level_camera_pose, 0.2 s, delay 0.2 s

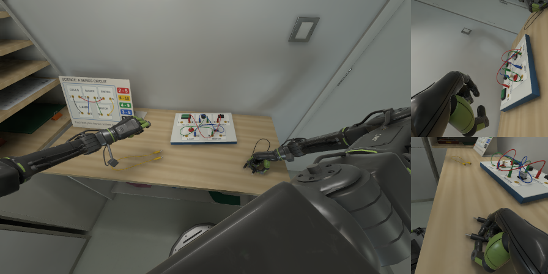R 244 644 312, -33 84 -44, -80 0 59, 2, tips 18 34 106, 18 59 108, 6 43 74, -10 40 66, -21 39 60. L -284 475 452, 22 66 72, -82 53 -23, 10, tips 18 -29 106, 18 -65 107, 7 -43 74, -10 -40 67, -21 -39 60. Base. Head -29 50. Camera 641, 0 77 64, 100 0 0
R561661328467584456420500559002t500500500i500500500m500500500r500500500l500500500 L429619363522566572418553477010t500500500i500500500m500500500r500500500l500500500 B500500500 E500500

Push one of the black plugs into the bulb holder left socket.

R561661328467584456420500559000t500506496i502494496m500500497r500500497l501500497 Lt500501500
